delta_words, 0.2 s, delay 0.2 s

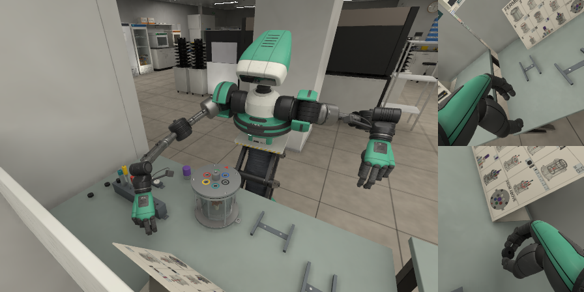R -255 635 487, -1 100 -1, 25 0 -97, 17, tips 15 31 124, 24 63 125, 6 63 125, -10 41 57, -21 41 52. L 482 440 520, -1 100 0, 45 0 90, 46, tips 15 -16 124, 24 -77 125, 6 -77 125, -10 -40 66, -22 -39 60. Base. Camera 703, 0 51 86, 100 1 0

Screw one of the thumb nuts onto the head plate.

R right 47 up 88 away 48 ccw 34 close 16t502521493i498491497m500489495r500502499l500500500 L right 0 close 1t500500500i500500500r500500500l500500500 B500500500
